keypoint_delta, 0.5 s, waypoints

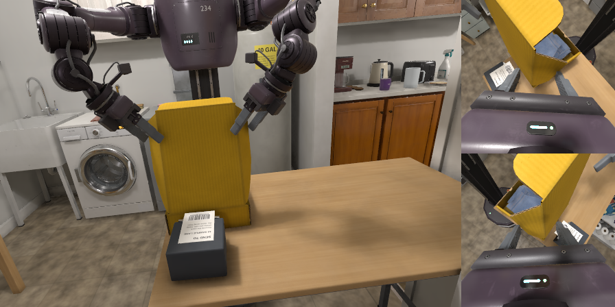R -217 170 619, 52 79 34, 69 -14 -71, 74. L 22 171 642, -57 78 24, 56 15 82, 74. Base. Camera 436, -3 35 94, 100 8 0

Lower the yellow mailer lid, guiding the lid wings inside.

R514491505468515491487516497 L486491503530515496513515497 B500500500
